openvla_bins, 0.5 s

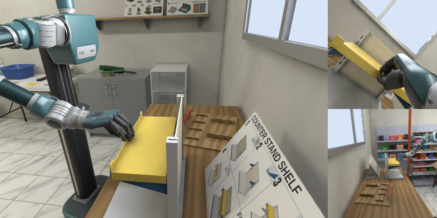R -114 88 639, 67 71 21, 74 -62 -28, 0, tips 16 40 123, 21 55 125, 4 54 124, -13 56 121, -27 51 108. Base. Camera 541, -3 -92 -40

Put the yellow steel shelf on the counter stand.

128 132 130 128 128 129 0 128 126 129 128 130 129 128 128 128 128 129 129 127 128 128 128 128 128
